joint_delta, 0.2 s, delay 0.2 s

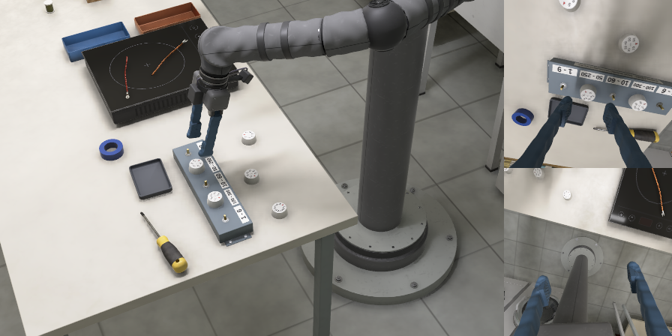R joints 115 35 -79 125 -100 120 -133, 327 -94 345, 0 0 -100, 11 -99 0, 124. L joints 95 8 -107 64 -110 78 -161, 689 2 115, 25 -8 -96, 27 96 -1, 52. Camera 1427 1086 1327, -45 -55 -71, -75 66 -4

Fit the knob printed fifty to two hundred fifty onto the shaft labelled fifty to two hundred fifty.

L590620507763477548616500
